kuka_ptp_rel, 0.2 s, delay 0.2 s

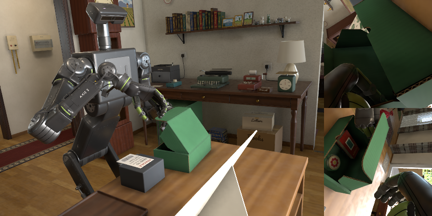R joints 36 49 -19 128 64 -79 -44, 465 -205 228, 61 -16 -77, 18 98 -5, 52, tips 15 13 124, 20 80 125, 4 80 125, -12 81 122, -28 83 109. L joints -4 12 -33 122 -19 -32 -59, 467 52 114, 95 25 -17, -25 97 -1, 0, tips 15 -29 124, 23 -42 123, 4 -44 124, -13 -47 122, -27 -49 110. Torso joints 420. Base. Camera 1059 -903 490, -60 76 -25, 79 60 -7

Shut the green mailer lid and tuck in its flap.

R: PTP_REL {A1 5.83, A2 -9.44, A3 -7.93, A4 -1.94, A5 -7.81, A6 -7.85, A7 10.49}
R: GRIP(51.8)
L: PTP_REL {A1 0.09, A2 0.02, A3 -0.04, A4 0.15, A5 0.07, A6 -0.22, A7 -0.04}
L: GRIP(0.1)
SET_torso({t1 -1.0})
